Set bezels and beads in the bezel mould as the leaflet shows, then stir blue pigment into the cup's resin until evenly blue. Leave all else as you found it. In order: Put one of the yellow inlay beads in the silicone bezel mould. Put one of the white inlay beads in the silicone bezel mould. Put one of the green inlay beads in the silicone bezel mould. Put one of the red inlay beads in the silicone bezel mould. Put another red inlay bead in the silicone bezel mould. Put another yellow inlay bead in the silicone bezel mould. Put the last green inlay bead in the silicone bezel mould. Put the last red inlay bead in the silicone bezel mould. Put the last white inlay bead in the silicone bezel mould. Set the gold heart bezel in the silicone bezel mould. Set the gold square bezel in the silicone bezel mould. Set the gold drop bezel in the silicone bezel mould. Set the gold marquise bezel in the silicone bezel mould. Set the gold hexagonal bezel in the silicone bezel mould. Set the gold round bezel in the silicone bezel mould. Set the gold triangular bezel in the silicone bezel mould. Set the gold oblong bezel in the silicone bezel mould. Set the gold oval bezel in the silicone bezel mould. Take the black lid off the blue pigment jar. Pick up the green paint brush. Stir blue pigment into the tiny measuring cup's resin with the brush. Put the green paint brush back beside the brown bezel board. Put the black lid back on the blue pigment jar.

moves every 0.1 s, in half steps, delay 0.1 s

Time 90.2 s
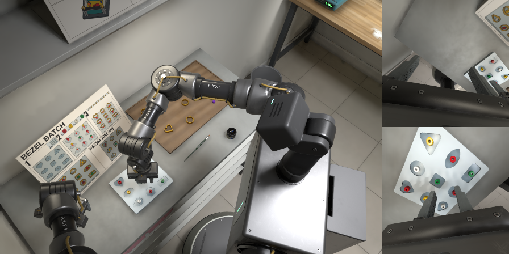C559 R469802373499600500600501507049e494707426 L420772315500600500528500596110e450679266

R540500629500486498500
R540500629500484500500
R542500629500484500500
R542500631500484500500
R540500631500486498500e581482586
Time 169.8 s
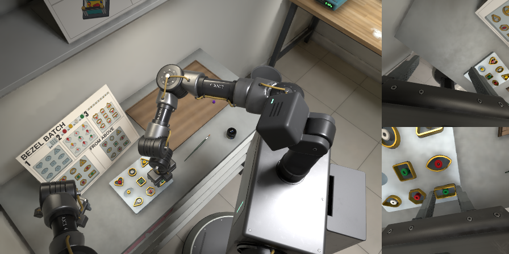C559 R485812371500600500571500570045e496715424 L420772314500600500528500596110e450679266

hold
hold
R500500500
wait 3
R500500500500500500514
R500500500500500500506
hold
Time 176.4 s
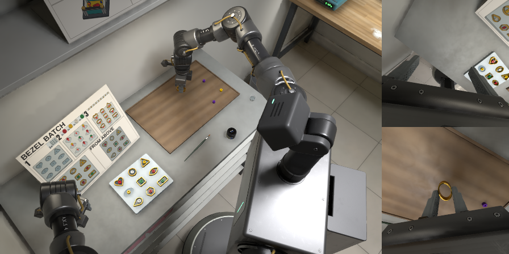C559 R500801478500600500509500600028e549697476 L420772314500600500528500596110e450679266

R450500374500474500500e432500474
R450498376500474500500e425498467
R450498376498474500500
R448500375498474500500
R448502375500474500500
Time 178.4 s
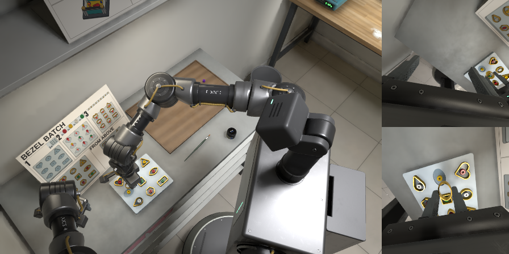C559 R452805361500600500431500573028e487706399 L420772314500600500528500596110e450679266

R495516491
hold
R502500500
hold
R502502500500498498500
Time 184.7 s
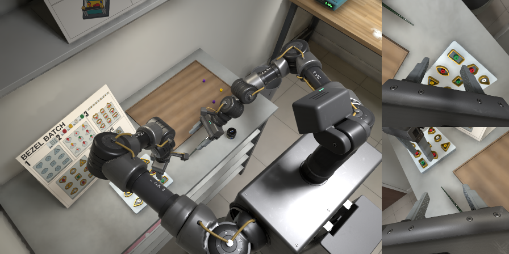C559 R521791410435571472468508594074e620717456 L489800382500600500463500407070e456693349

L498500498 B495500468
R496500498 B497500480
B499500490
R494500499500498500500 L496502498 B500500491
B500500481
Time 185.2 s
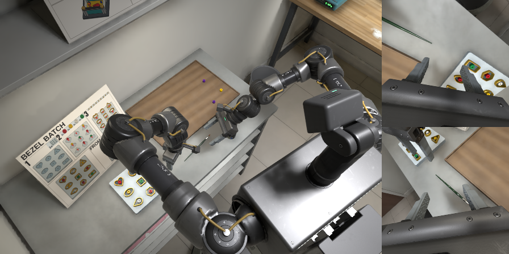C559 R531791414433571478476508597074e631717453 L497800389500600500455500411070e460694358

L502500500 B500500467
R506498501 B500500454
B500500443
R506500503500502500500 B501500434
R502500500 B501500428
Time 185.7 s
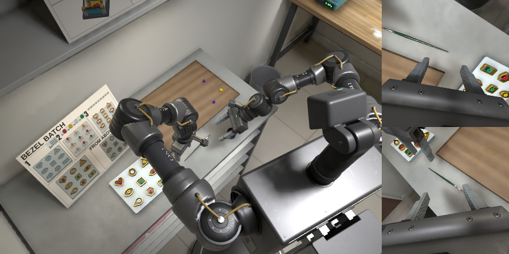C559 R548791422431571488490508599074e656716443 L510800403500600500442500419070e471694380

L500500500 B500500424
B500500423
B500500424
B501500427
B501500433
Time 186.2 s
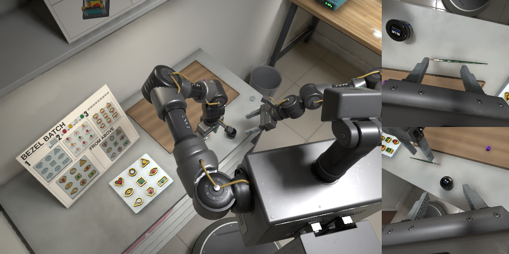C559 R580791430430571508519508598074e690717420 L539800422500600500422500438070e494694411

B500500442
B500500452
B500500464
B500500477
R496500500 L496500500 B500500491
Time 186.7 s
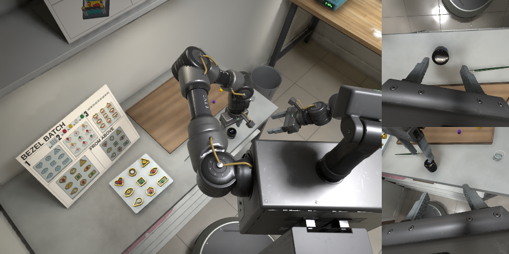C559 R602791430433571520537508593074e706717403 L560800429500600500412500453070e512694425

hold
hold
hold
hold
R502500500
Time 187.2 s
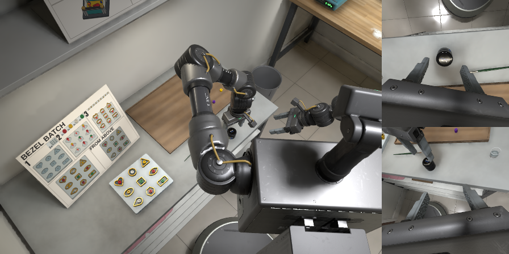C559 R602791429433571521537508592074e706717403 L560800430500600500411500454070e512694425

hold
hold
hold
hold
hold
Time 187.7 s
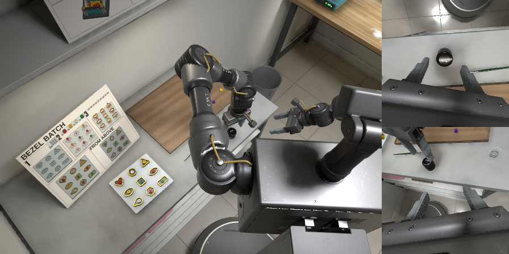C559 R603791430433571521537508592074e706717403 L560800430500600500411500454070e512694425

L502510500500500500490
L502522500
L502532500
L502532502
L500530500
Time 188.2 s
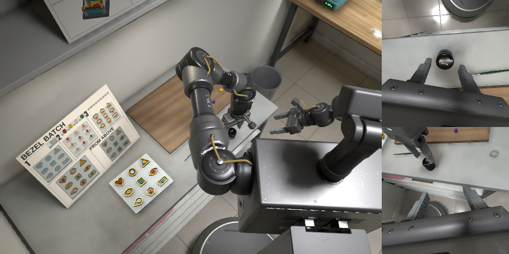C559 R603791430433571521537508592074e706717403 L560806430500600500411500454060e513698425

L500524500
L500516500
hold
hold
L500500500500500500477
hold
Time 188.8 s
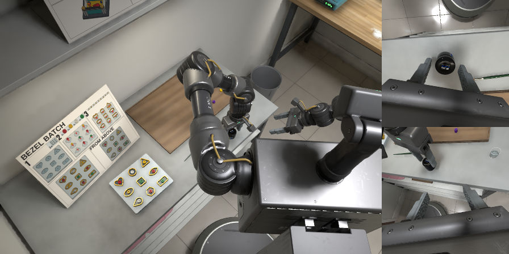C559 R603791430433571521537508592074e706717403 L560809430500600500411500454060e513701425

hold
hold
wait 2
L500498498500500500492
hold
L500500500
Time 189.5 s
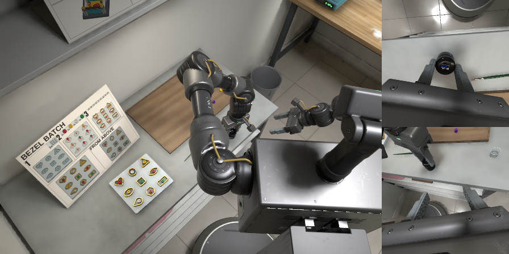C559 R603791430433571521537508592074e706717403 L561809430500600500411500454042e513701425

hold
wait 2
L500470504500520500500
L499444508500542500500
L500442516502568500500e496452502
L502462516500584500500e498472502
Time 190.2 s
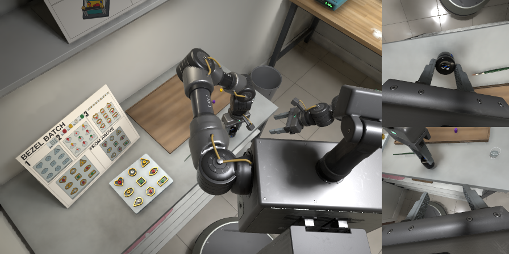C559 R603791430433571521537508592074e706717403 L560803431500600500404500471042e513694425

L502476520500594500500
R494500503502500504500 L500482522500598500500e500486500
R462506516511498525500 L500486522500598500500e500492500
R428512532522494551500 L502486522500596500500e506484501
R402516547532494572500 L502484522500598500500e514470502
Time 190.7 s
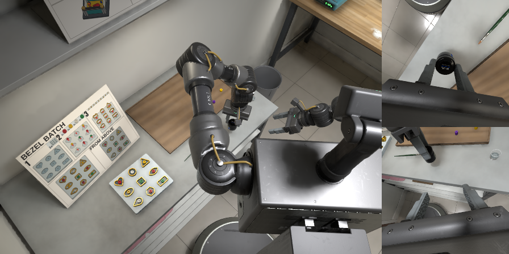C559 R598792431426563523535508593074e705725400 L561797436500600500412500547042e513690425

R395514557539496581500 L502486522500598500500e518474500
R402512551539498579500 L500484522500598500500e508486499
R421510539533500566500 L498486520500596500500e506488499
R453502523522502541500 L498482522500596500500e500490500
L500486520500598500500e504492500
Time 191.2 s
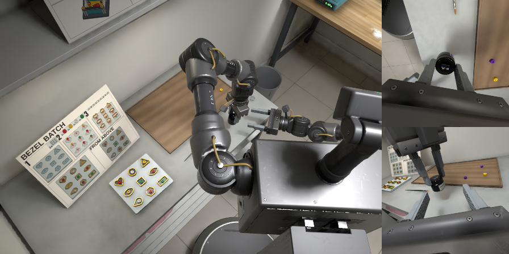C559 R576795443404504529529501596074e685756391 L561794441500600500474500597042e515685425

R498498502504502504500 L502486518500598500500e504490500
R500500498 L504484521500598500500e502492500
L502486520500590500500
L500490518500576500500
L499492510500548500500
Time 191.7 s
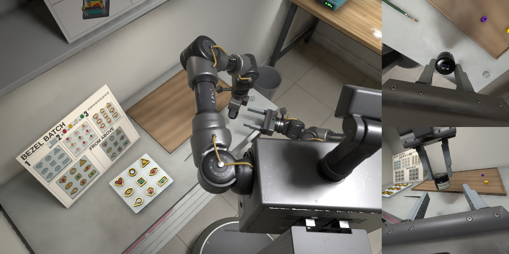C559 R575795443405500530530500595074e683756390 L561790446500600500550500586042e517683425

L500494504500522500500
hold
hold
L500500500
R487498505500500500487
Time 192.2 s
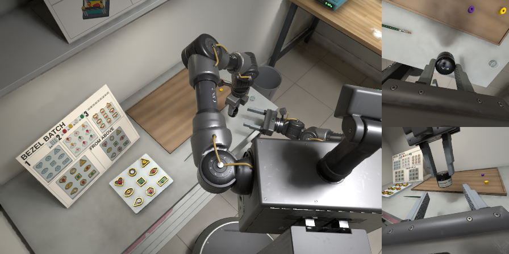C559 R575795443405500530530500595074e683756390 L561790447500600500563500578042e517682425

R469496511
R448494514
R438496517
R438498517
R444498518
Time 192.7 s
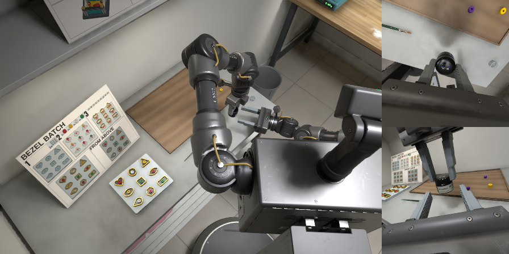C559 R565794446404500530530500596061e672757393 L561790447500600500563500578042e517682425

R458498513
hold
R494500501
hold
R500500498500500500471
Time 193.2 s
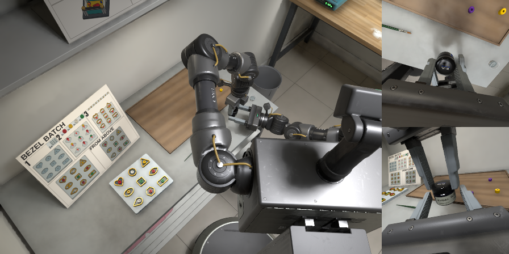C559 R558794448405500530530500595061e666757394 L561790447500600500563500578042e517682425

hold
hold
hold
hold
hold
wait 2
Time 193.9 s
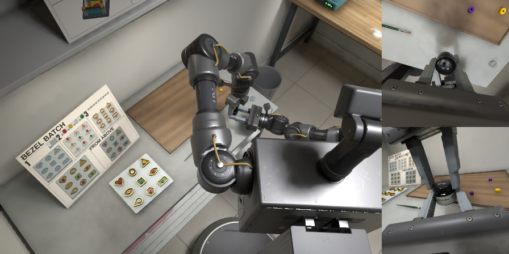C559 R558794448405500530530500595042e667757394 L561790447500600500563500578042e517682425

L500500500500484500500
L500500500500468500500
L500498500500446500500
L498500500500426500500
R500500502 L500500500500406500500
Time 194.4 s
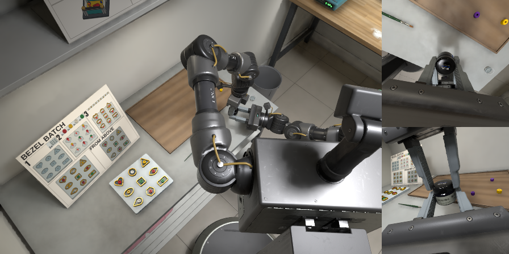C559 R558794448404500527527500596041e666757394 L561790447500600500539500592042e516684425

L500500500500392500500
L500500500500384500500
L500500498500382500500
L500498498500382500500
L500500498500380500500
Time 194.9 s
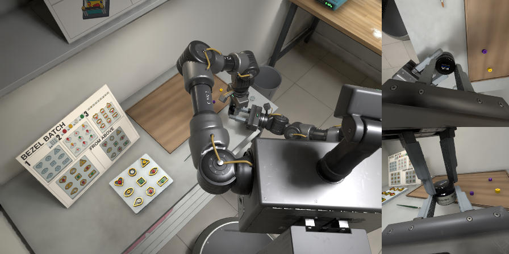C559 R558794448404500530530500596042e667757394 L561790447500600500447500585042e512691425

L500500498500380500500e492522499
L500500498500380500500
L500498500500380500500
L500498500500380500500e496516500
L500500498500382500500e500500500
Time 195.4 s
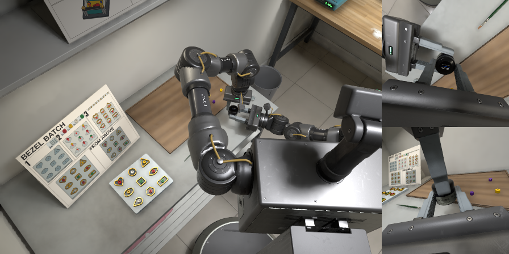C559 R558794448404500530530500596042e667758394 L561789447500600500400500501042e510696425

L500500498500382500500
L500498498500380500500e500496500
L500498498500380500500
L500498498500380500500e502492500
L500498498500380500500e502494500
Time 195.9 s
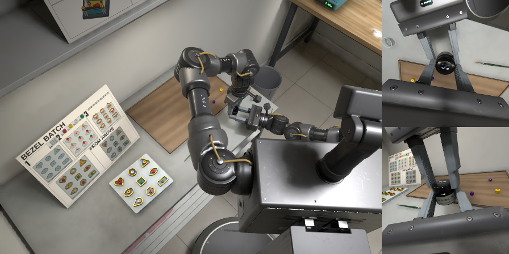C559 R558794448404500529529500596042e667758394 L561789447500600500445500416042e510696425

L500496500500380500500e506486503
L500496498500380500500e500494500
L500494498500380500500e500492500
L500496498500380500500
L500496500500380500500e502494500
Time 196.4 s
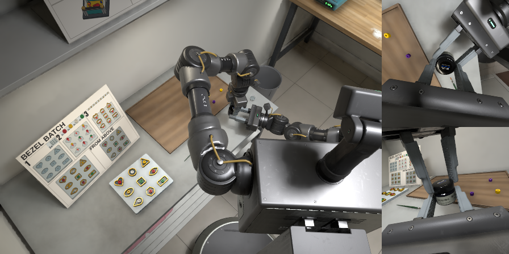C559 R558794448404499530530500596042e667758394 L561789447500600501541501409042e510695425

L500498498498384500500
L500496498500406500500e500496500
L500498498500432500500
L500496500500462500500
hold
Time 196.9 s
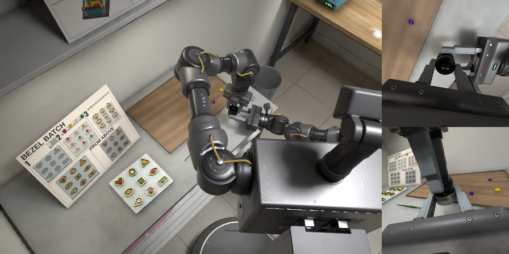C559 R558794448405500530530500595042e667758394 L561788447500600500590500457042e510695425

L500500500
hold
hold
L500488500
L500476498500504500500e500472500
L496460485500524500500e492448499
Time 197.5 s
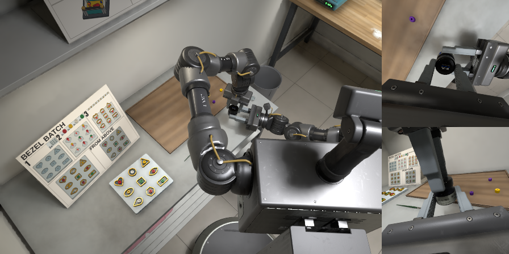C559 R558794448405500530530500595042e667758394 L561786447500600500590500457042e510693425

L489456471500546500500e480446496
L483468456500572500500e473460493
L478490447498588500500e471478493
L476506443498596500500e473486493
L476514443498598500500e477498493
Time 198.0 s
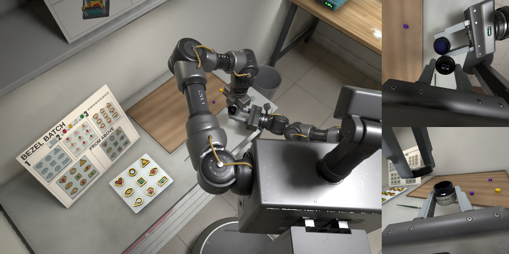C559 R558794448405500530530500595042e667758394 L557781437500600500552500414042e504685423

L478522443500598500500e472508495
L478530441500600500500
L478540441500600500500
L476550441500600500500
L476556443500598500500
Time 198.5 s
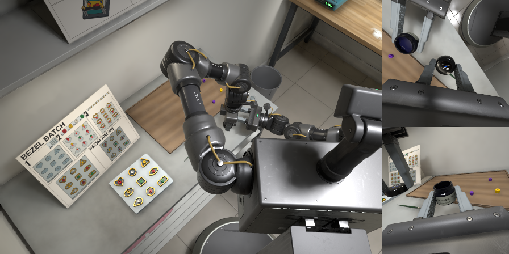C559 R558794448405500530530500595042e666757394 L551789423500600500471500404042e499689422

L478564443500596500500
L478576443500596500500e496552498
L482586448500588500500e502564496
L486588462500562500500e505568494
L492580481500534500500
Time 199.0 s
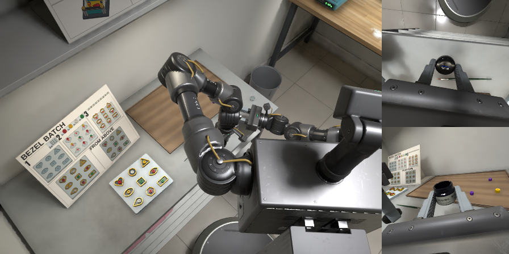C559 R558794448405500530530500595042e667758394 L547808411500600500415500448042e498703421

L497556494
L498530498500504500514e495532493
hold
hold
hold
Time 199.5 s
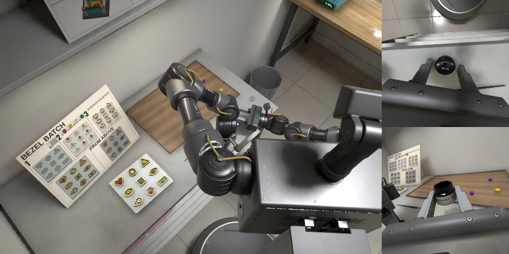C559 R558794448405500530530500595042e667758394 L546816410500600500412500453056e498710420

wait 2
L500488500
L500472500502502498500
L494442501507510495500
L486424502513522489484
L471442505526540485500
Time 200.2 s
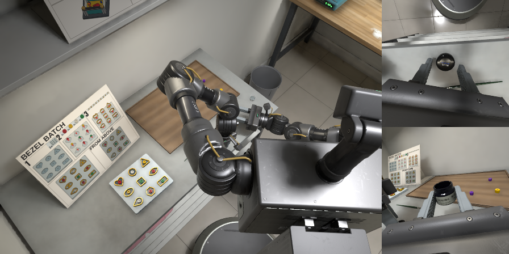C559 R558794448405500530530500595042e667758394 L546808410502600503410503457056e493703420

L461476506534556480500
L457500505540560480500
L457506507542556483500
L461506506542552487500
L463506506544548489500e378546366
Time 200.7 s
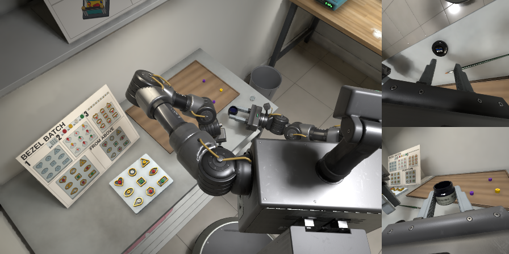C559 R558794448405500530530500595042e667758394 L537804412523594526403523503040e462709399

L463506506545546493500e395542363
L461504508549544495500e416538368
L459504507551544496500
L457504509555544498500
L453504509562544501500
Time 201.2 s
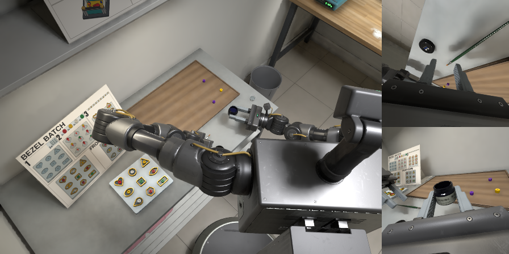C559 R558794448405500530530500595042e667758394 L528805413541579547413517547040e443717371

L461502506552534502500
L476502501532518502500
L494500501
hold
hold
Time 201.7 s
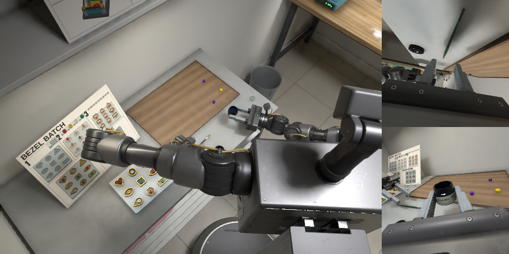C559 R558794448405500530530500595042e667758394 L522805414550564558424499565040e441719363

L502512500500502500482
L502524500
L502532500
L502532500
L502530500
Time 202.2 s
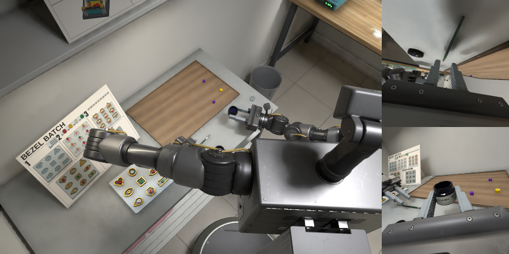C559 R558794448405500530530500595042e667758394 L522810414550564558425499566022e442723364

L502526500
L500516500
L500506500
hold
L500500498498500500478
